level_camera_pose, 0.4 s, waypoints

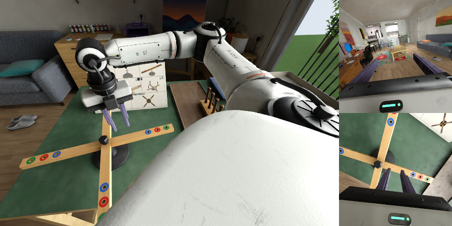R -182 376 326, -1 100 5, 88 -1 47, 36. L -321 152 -660, -98 7 17, 17 0 99, 128. Base. Head -55 44. Camera 540, 0 69 72, 100 0 0
R455594331499600505588499547036 L420538085402507517517500599128 B500500500 E500500

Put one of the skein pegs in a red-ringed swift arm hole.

R489592345500599514597496525036 E501500
